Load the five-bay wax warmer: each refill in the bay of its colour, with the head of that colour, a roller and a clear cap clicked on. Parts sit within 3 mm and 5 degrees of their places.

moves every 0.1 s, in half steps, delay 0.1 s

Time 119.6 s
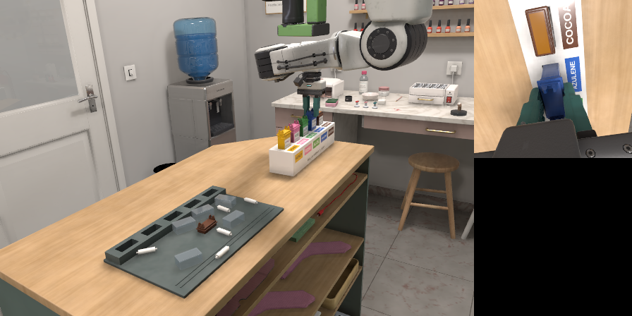C520 R565598617500600500585500447028e524537546

hold
R500508500
R499514498500500500512
R499512498
hold
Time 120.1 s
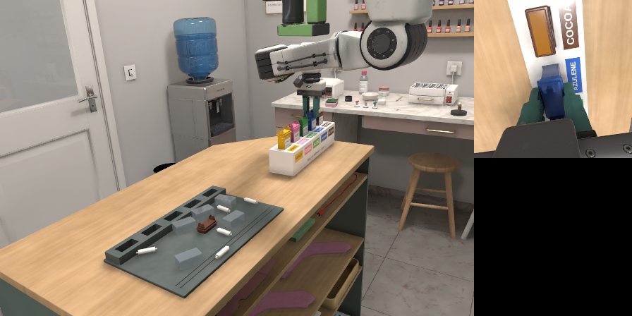C520 R565599617500600500585500447028e524538546

R502500499
hold
hold
hold
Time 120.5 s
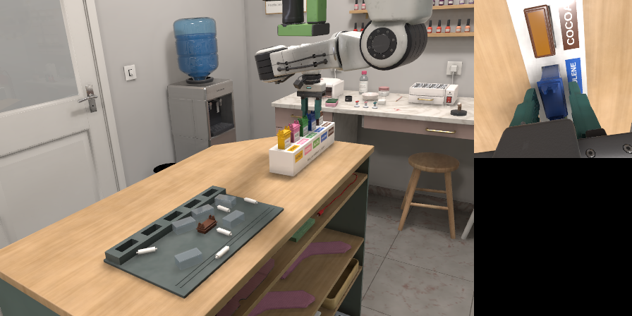C520 R565600617500600500585500447040e524538546

hold
R500484500e496484500
R499464498
R493434492
R487416482500498500500
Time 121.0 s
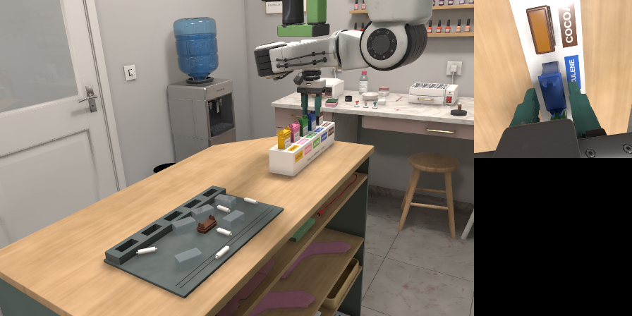C520 R565595617500600500585500447040e524535546

R474420459500492500500
R459436436500486500527e444472448
R447460422500480500500e437480434
R443480412499474498500e434492420
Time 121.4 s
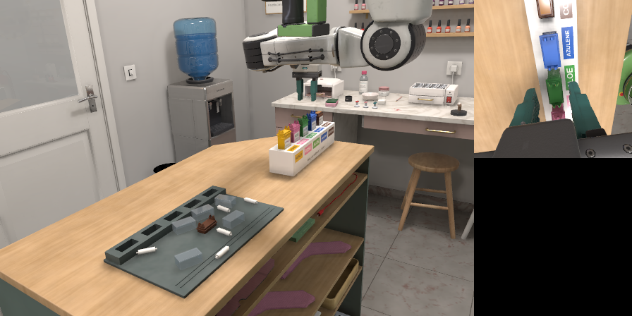C520 R557579605500600500589501455042e512527535

R443498410499472498500
R440508409500472500500
R440516409498472501500
R441522411497472499500
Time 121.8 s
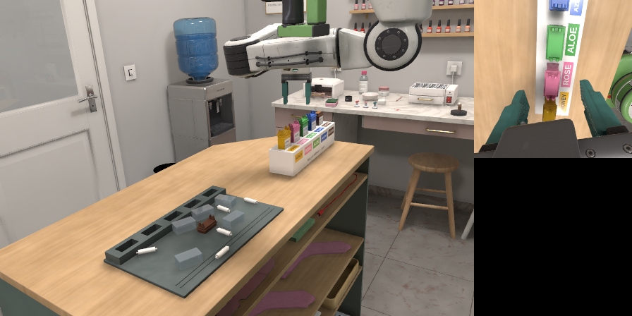C520 R546579588500600501596500472067e502529521

R443526412497472499500e463520403
R443528412500472500500e467514395
R443528412500472500500
R443530412498472501500
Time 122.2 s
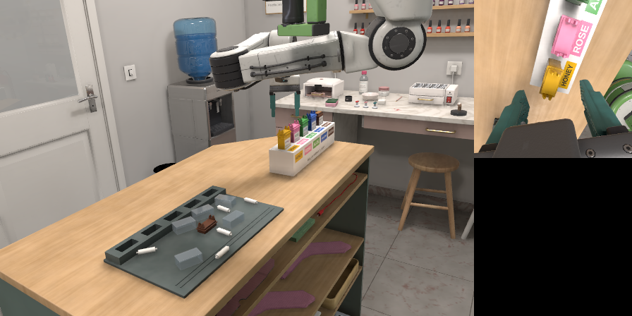C520 R534585569500600501600500492067e494533500

R442530413498472501500
R443530412500472500500
R444528414500472500500e501512390
R444528414498472501500
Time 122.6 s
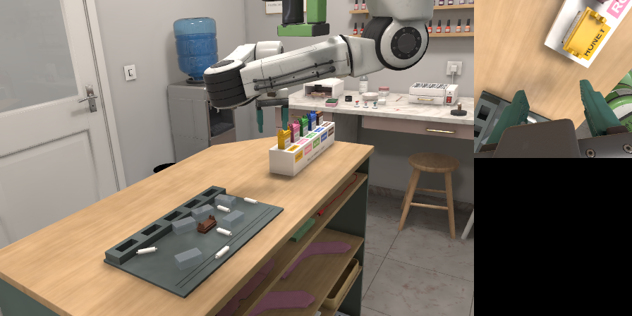C520 R521592551500600501599500513067e492539476

R442528413498472501500
R443530412500472500500
R443530412500472500500
R442528415500472500500e534508404
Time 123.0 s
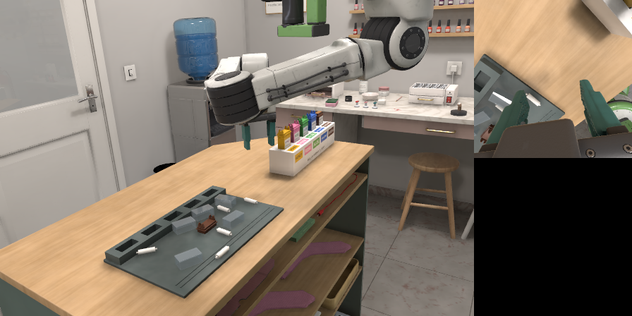C520 R509598532500600500594500534067e495542453

R442528415500472500500e537502411
R443528412498472501500
R443530412498472501500
R442528413500472500500
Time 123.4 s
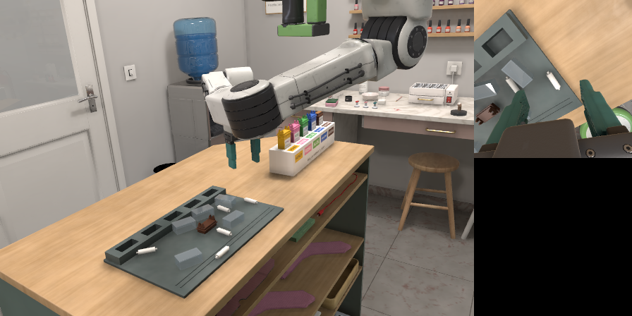C520 R497604514500600500585500552067e503544433

R444528414500472500500
R444530414500472500500
R444530414500472500500e541502450
R443530412500472500500
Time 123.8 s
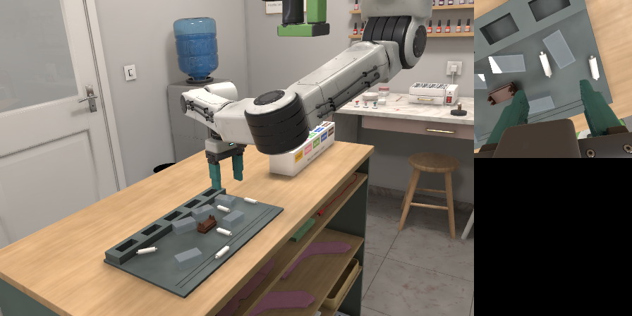C520 R485611495500600500573500569067e513547419

R445530416498474501500
R450534425498476501500
R464532445500482500500
R479526467500486500500
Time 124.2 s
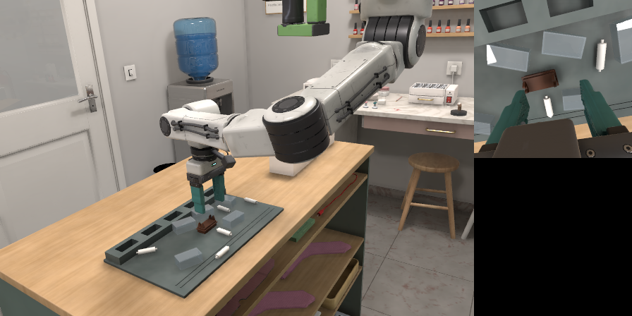C520 R474618478500600500559500581067e521548412

R491514486
hold
hold
hold
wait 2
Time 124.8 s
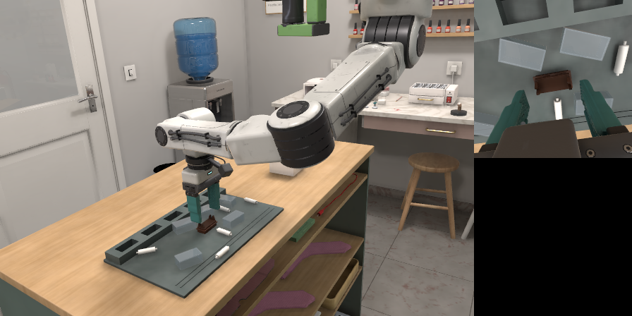C520 R472620476500600500555500583067e523550411

R501498502
hold
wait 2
R500510500
R500522500
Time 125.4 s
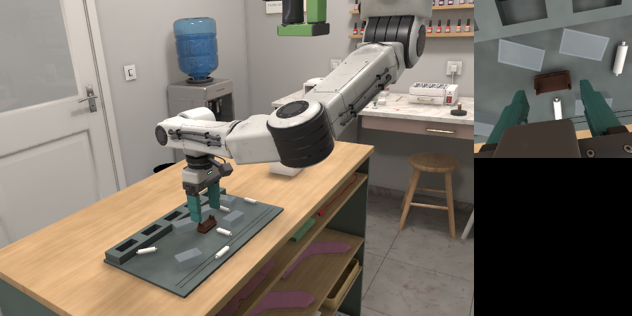C520 R472620476500600500555500583067e522550411

R501532502
R500538500e500514506
R500534500
R500522500
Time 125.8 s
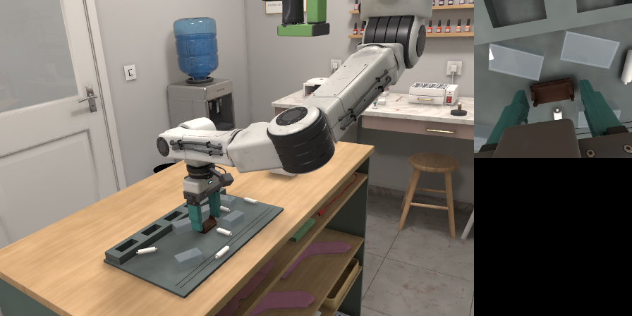C520 R472627476500600500555500583067e523553412

R500510500
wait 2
R501500502500500500460
R501500502500500500460
R500500500500500500460
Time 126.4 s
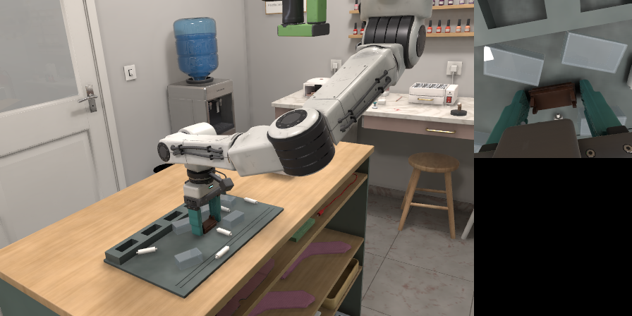C520 R472629476500600500555500583067e523554413

hold
R502498499500500500460
R502498499500500500460
R500498500500500500490
